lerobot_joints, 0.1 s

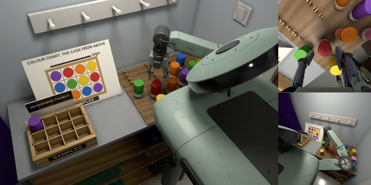R joints 77 107 -62 122 -60 103 97, 565 -66 936, 0 0 -100, -69 -72 0, 64. Torso joints 544. Base. Camera -128 406 1709, 60 -32 -73, -45 -89 2
{"j1.pos": 77.0, "j2.pos": 106.6, "j3.pos": -61.6, "j4.pos": 122.5, "j5.pos": -60.2, "j6.pos": 103.3, "j7.pos": 96.8, "grip.pos": 53, "t1.pos": 544.4, "forward.pos": 0.0, "left.pos": 0.0, "turn_left.pos": 0.0}

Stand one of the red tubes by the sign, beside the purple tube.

{"j1.pos": 77.1, "j2.pos": 106.4, "j3.pos": -62.0, "j4.pos": 122.8, "j5.pos": -60.5, "j6.pos": 103.1, "j7.pos": 96.8, "grip.pos": 53, "t1.pos": 544.3, "forward.pos": 0.0, "left.pos": 0.0, "turn_left.pos": 0.0}
